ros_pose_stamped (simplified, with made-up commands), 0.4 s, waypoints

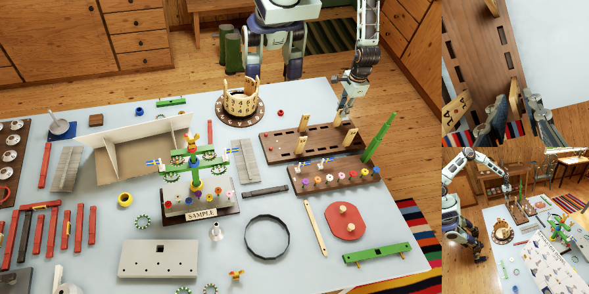R 609 97 102, 0 0 -100, -100 1 0, 26. Base. Camera 1403 -585 1108, -57 12 -81, 20 98 0
pose: {position: {x: 0.6089, y: 0.0971, z: 0.1015}, orientation: {x: -0.704, y: 0.710, z: -0.002, w: 0.001}}
gripper: {position: 0.0258}
base: {forward: 0.0000, left: 0.0000, turn_left: 0.000}

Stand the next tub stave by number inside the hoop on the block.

pose: {position: {x: 0.6089, y: 0.0971, z: 0.1015}, orientation: {x: -0.704, y: 0.710, z: -0.003, w: 0.001}}
gripper: {position: 0.0007}
base: {forward: -0.0001, left: 0.0000, turn_left: 0.000}
